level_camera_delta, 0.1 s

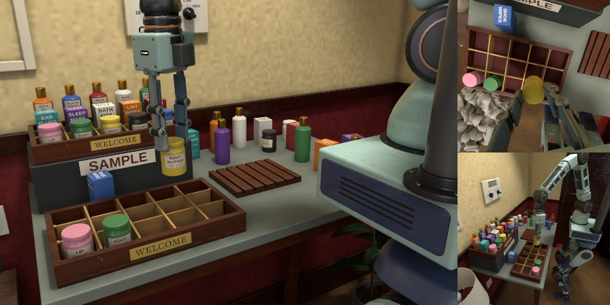R -109 202 675, 1 100 1, 55 -1 83, 44. Base. Camera 1192, -1 33 94, 100 2 0

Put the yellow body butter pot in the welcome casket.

R476544451499488501496 B500500500
